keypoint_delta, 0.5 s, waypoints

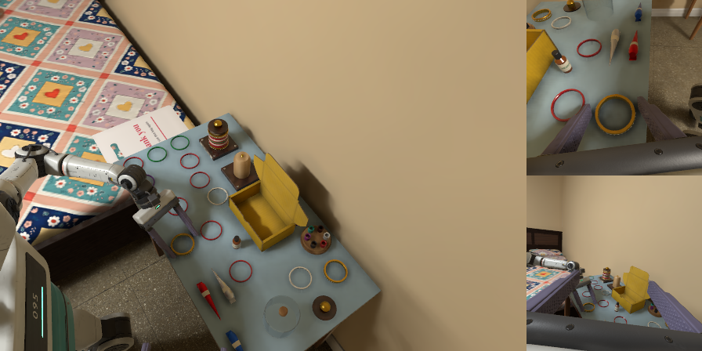R -91 745 132, 4 7 100, 100 0 -4, 128. L -176 1091 508, 52 74 -42, -62 0 -78, 87. Base. Camera 1871, 6 81 58, 100 -7 0

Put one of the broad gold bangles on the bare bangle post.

R500500500 L499504501511498510493498487
